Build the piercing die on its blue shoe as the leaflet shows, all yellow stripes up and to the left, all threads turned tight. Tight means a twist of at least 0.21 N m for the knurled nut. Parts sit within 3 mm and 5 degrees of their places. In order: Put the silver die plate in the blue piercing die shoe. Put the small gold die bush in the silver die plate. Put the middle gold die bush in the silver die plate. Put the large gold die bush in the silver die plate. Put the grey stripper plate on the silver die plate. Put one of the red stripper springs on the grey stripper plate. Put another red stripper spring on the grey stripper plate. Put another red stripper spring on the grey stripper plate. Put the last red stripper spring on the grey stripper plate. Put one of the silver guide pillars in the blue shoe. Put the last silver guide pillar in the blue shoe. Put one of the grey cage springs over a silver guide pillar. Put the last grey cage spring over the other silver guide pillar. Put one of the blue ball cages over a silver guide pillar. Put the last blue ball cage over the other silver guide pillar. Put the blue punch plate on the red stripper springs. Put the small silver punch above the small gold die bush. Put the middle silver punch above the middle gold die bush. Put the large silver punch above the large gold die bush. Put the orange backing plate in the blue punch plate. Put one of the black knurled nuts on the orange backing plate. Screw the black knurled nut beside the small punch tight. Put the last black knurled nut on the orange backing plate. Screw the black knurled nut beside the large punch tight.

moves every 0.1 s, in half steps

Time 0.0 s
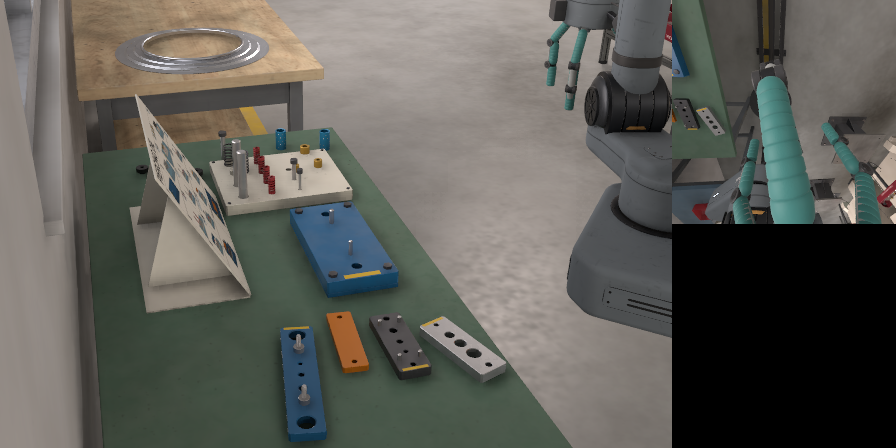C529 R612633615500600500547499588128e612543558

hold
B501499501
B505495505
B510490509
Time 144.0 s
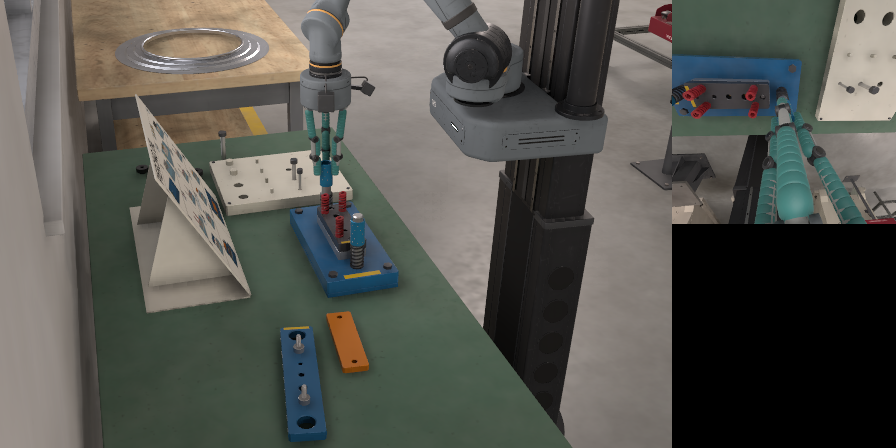C529 R495683641500600500412500548025e523557630

R500532500
R500518498
R500508498
R500502500
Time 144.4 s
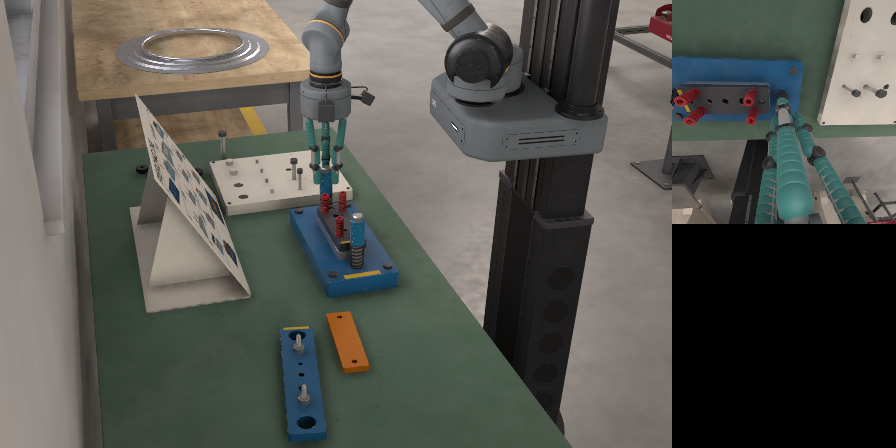C529 R495686641500600500412500548025e520560631

hold
hold
R500500500500500500510
hold
hold
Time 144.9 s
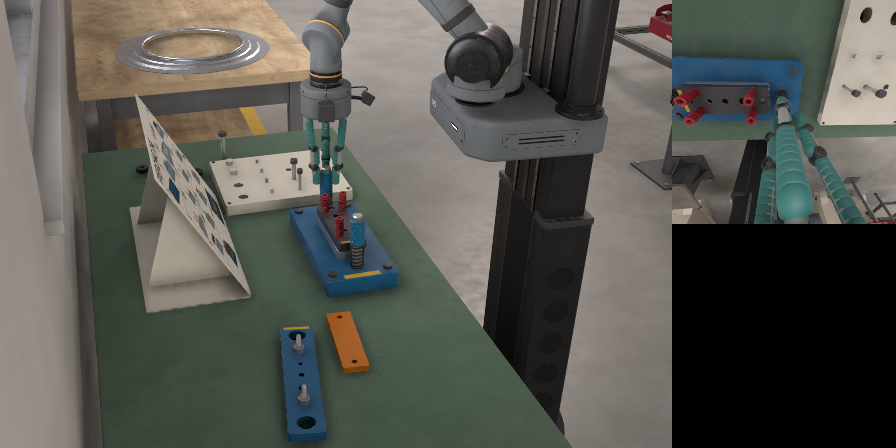C529 R495686641500600500412500548032e520560631

hold
R500492500500500500540
R500476500500498500540
R501454490500496500540
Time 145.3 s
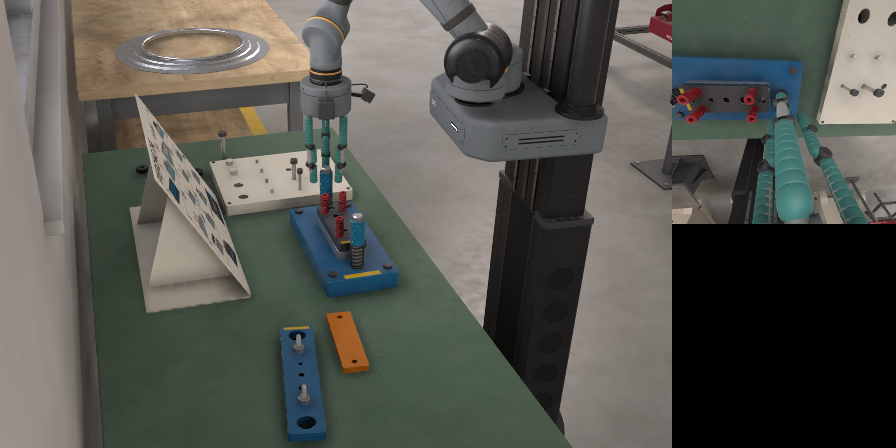C529 R495684641500600500412500548046e522559631

R498434470500494500540
R496438442500492500540
R494460415500490498535
R491486397500488498500
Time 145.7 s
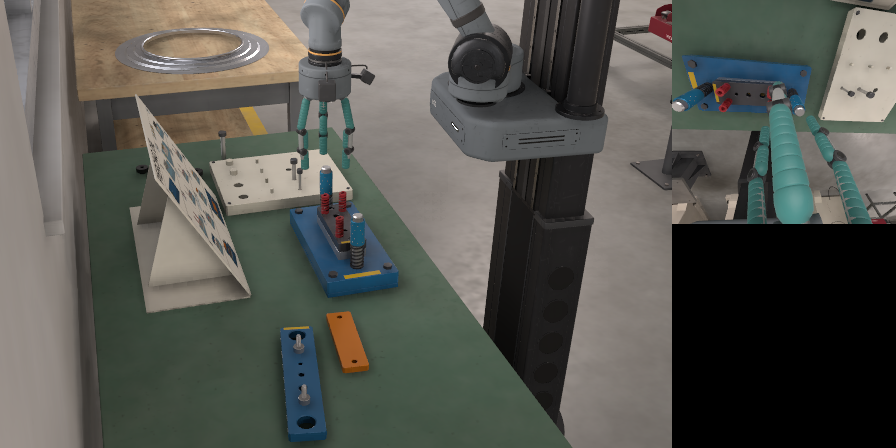C529 R494672630500600500410500543081e530552622

R489506393500488500500
R491516393498488500500
R491516393498486500500
R491516393498486500500e498526444
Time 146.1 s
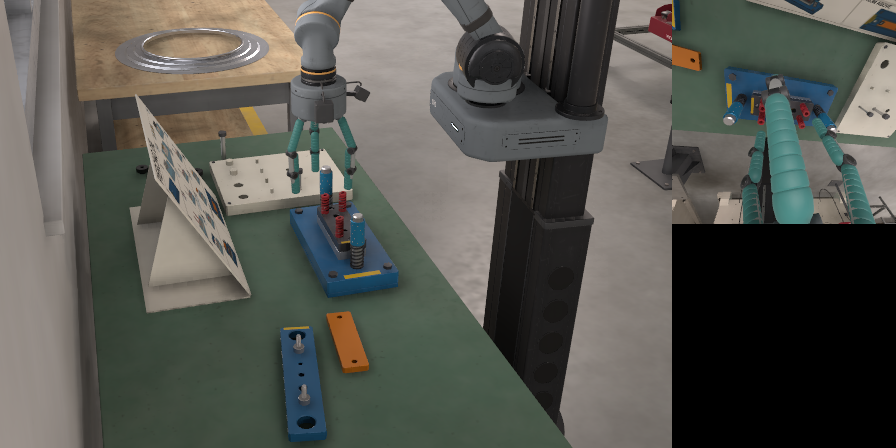C529 R492674607500600501406500534098e529555609

R491518391498486502500
R493518391498484502500
R491518393498484500500
R489518393498486500500
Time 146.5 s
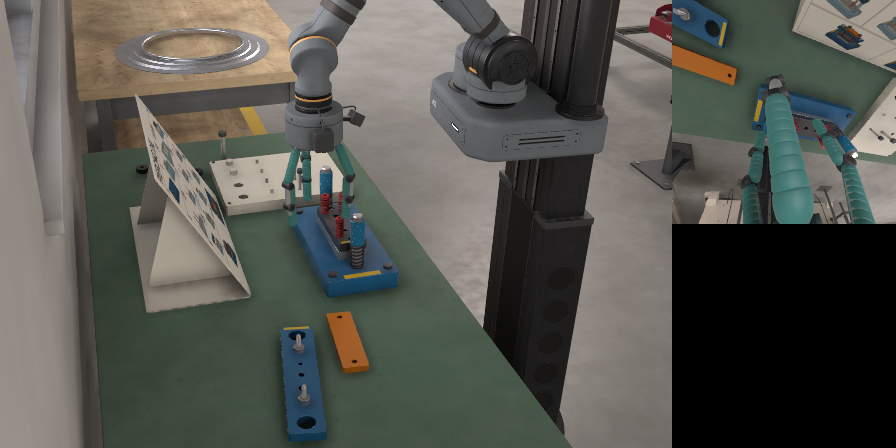C529 R490678583500600501403500523098e528561596

R489518393498486502500
R491516391498484502500
R491516393496484502500
R489518393496484500500
